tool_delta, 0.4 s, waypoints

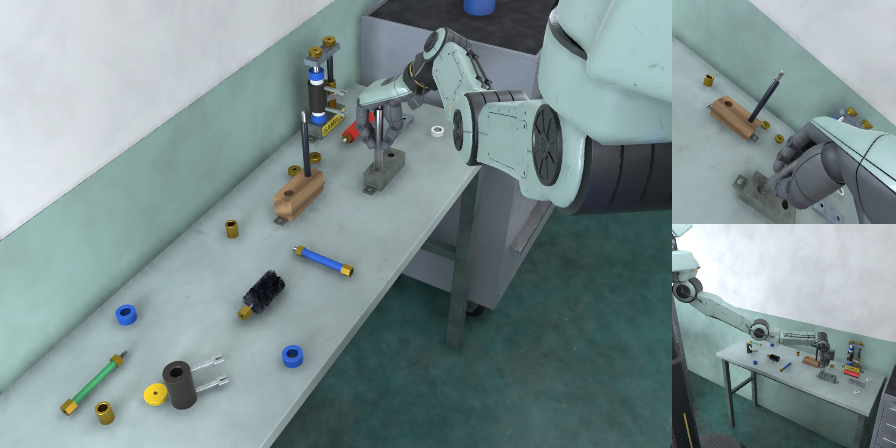R 63 844 1216, -2 100 2, -85 -3 52, 7, tips 20 42 149, 31 68 149, 8 67 148, -13 52 67. Base. Camera 952, -2 66 75, 100 3 0

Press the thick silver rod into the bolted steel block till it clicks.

R501499491501502500493t502520493i498492497m500493497r500500500 B500500500
